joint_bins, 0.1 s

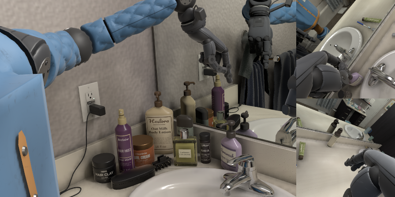R joints 113 4 -81 99 -104 99 -88, 427 69 436, 0 0 -100, 100 0 0, 96, tips 17 -13 122, 29 106 124, 6 107 125, -18 107 121. L joints -20 85 42 85 78 -85 16, 390 655 329, -18 -11 -98, -89 -41 21, 0, tips 35 -77 95, 29 -107 123, 6 -41 64, -13 -38 60. Torso joints 497. Camera 245 -211 531, -3 96 -28, 100 1 -8

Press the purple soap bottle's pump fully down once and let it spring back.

128 128 128 128 128 128 128 255 128 128 128 128 128 128 128 128 128 128 128 128 117 140 114 112 141 146 131 0 128 128 128 128 128 128 128 128 128 128 128 128 128
